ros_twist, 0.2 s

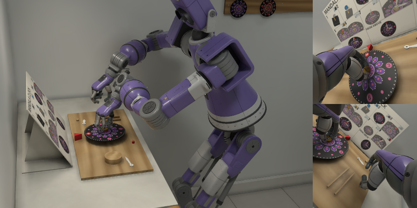R 449 -277 86, 0 0 -100, 97 26 0, 13, tips 17 27 106, 17 67 108, 6 44 74, -10 40 66. L 466 -77 57, 0 0 -100, -92 -39 0, 22, tips 15 -28 124, 24 -64 125, 6 -66 125, -10 -40 66. Base. Camera 727 1611 921, -26 -88 -40, -96 27 3

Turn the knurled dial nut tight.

right_twist: {linear: {x: 0.000, y: 0.000, z: 0.000}, angular: {x: 0.00, y: 0.00, z: 0.00}}
right_gripper: {position: 0.013}
right_thumb: {thumb_x: 0.000, thumb_y: 0.000, thumb_z: 0.000}
right_index: {index_x: 0.000, index_y: 0.000, index_z: 0.000}
right_middle: {middle_x: 0.000, middle_y: 0.000, middle_z: 0.000}
right_ring: {ring_x: 0.000, ring_y: 0.000, ring_z: 0.000}
left_twist: {linear: {x: -0.001, y: -0.001, z: 0.000}, angular: {x: 0.00, y: 0.00, z: -0.94}}
left_gripper: {position: 0.017}
left_thumb: {thumb_x: -0.002, thumb_y: 0.010, thumb_z: 0.000}
left_index: {index_x: 0.000, index_y: 0.000, index_z: 0.000}
left_middle: {middle_x: 0.005, middle_y: 0.007, middle_z: 0.000}
left_ring: {ring_x: 0.000, ring_y: 0.000, ring_z: 0.000}
cmd_vel: {linear: {x: 0.000, y: 0.000}, angular: {z: 0.00}}
